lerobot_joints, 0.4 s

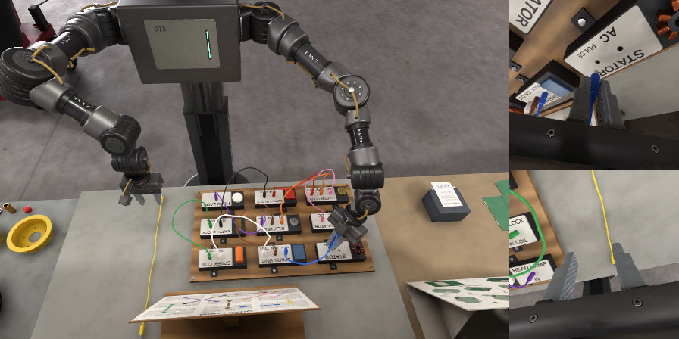R joints 104 11 -126 98 -55 9 -4, 520 -126 198, 0 0 -100, -1 -100 0, 44. L joints 77 43 -115 47 -35 32 56, 650 454 93, 26 -37 -89, 81 58 0, 11. Torso joints 905. Base. Camera 1059 180 1032, -61 3 -79, 5 100 0
{"right_j1.pos": 103.5, "right_j2.pos": 11.2, "right_j3.pos": -126.5, "right_j4.pos": 97.6, "right_j5.pos": -55.0, "right_j6.pos": 9.0, "right_j7.pos": -4.5, "right_grip.pos": 40, "left_j1.pos": 77.1, "left_j2.pos": 42.6, "left_j3.pos": -115.4, "left_j4.pos": 47.1, "left_j5.pos": -34.7, "left_j6.pos": 32.0, "left_j7.pos": 56.0, "left_grip.pos": 10, "t1.pos": 904.9, "forward.pos": 0.0, "left.pos": 0.0, "turn_left.pos": 0.0}

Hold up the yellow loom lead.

{"right_j1.pos": 88.2, "right_j2.pos": 13.8, "right_j3.pos": -125.3, "right_j4.pos": 90.3, "right_j5.pos": -54.4, "right_j6.pos": -2.0, "right_j7.pos": -12.7, "right_grip.pos": 40, "left_j1.pos": 77.1, "left_j2.pos": 42.5, "left_j3.pos": -115.4, "left_j4.pos": 47.1, "left_j5.pos": -34.8, "left_j6.pos": 32.0, "left_j7.pos": 56.0, "left_grip.pos": 0, "t1.pos": 905.0, "forward.pos": 0.1, "left.pos": 0.0, "turn_left.pos": 0.0}
